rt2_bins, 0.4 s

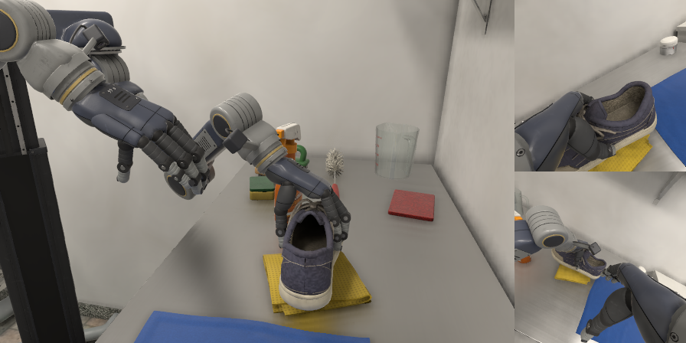R 544 196 1127, -13 22 -97, 69 72 7, 96, tips 15 -13 123, 21 105 124, 4 106 126, -13 107 122, -28 104 102. L 610 406 993, 24 -8 -97, -70 -70 -12, 70, tips 15 -5 125, 21 -91 127, 4 -88 126, -13 -91 122, -28 -100 105. Camera 1031 53 1307, -80 49 -34, 52 85 -1

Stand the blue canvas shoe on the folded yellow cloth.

0 128 128 128 128 128 128 0 128 128 128 128 128 128 128 128 128 128 128 128 128 128 128 128 127 110 128 129 128 108 128 128 128 128 128 128 128 128 128 128 128 128 128 128 128
